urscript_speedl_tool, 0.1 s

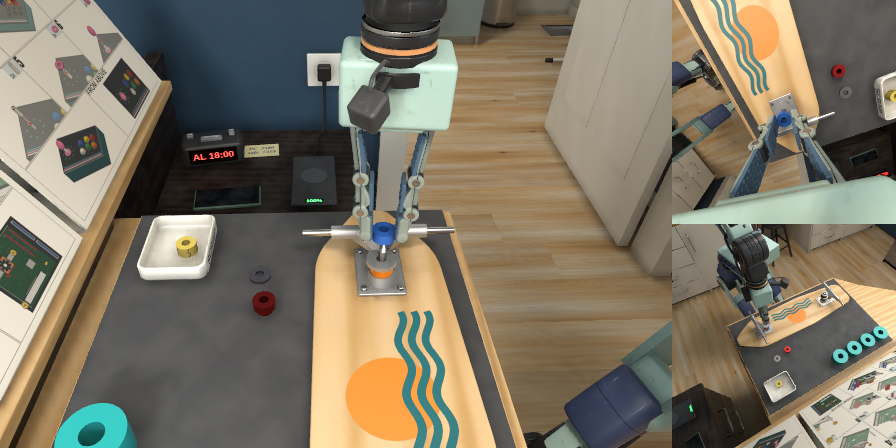R 52 350 429, 0 100 0, -100 0 8, 24. Base. Camera 466, 0 64 77, 100 0 0

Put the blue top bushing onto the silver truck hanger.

speedl(in_tool([0.001, 0.000, 0.023, 0.00, 0.00, 0.00]), a=5)
rq_move(220)
set_base([0.000, 0.000, 0.00])
